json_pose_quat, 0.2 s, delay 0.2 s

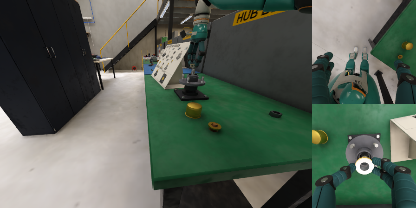R 475 -538 165, -1 1 -100, 84 -53 -1, 32, tips 0 -25 145, 12 24 146, -12 24 146. L 366 -65 320, 0 0 -100, 0 -100 0, 126, tips 0 75 145, 12 -74 147, -12 -74 147. Camera 179 -58 215, 69 -56 -45, -63 -78 0
{"right": {"position": [0.475, -0.538, 0.165], "rotation": [0.005, -0.876, -0.482, 0.002], "gripper": 0.032, "thumb": [0.000, -0.025, 0.145], "index": [0.012, 0.024, 0.146], "middle": [-0.012, 0.024, 0.146]}, "left": {"position": [0.366, -0.065, 0.320], "rotation": [0.000, 1.000, 0.000, 0.001], "gripper": 0.126, "thumb": [0.000, 0.075, 0.145], "index": [0.012, -0.074, 0.147], "middle": [-0.012, -0.074, 0.147]}}

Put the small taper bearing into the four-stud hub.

{"right": {"position": [0.475, -0.537, 0.159], "gripper": 0.017, "thumb": [0.000, -0.010, 0.140], "index": [0.012, 0.012, 0.143], "middle": [-0.012, 0.012, 0.143]}}
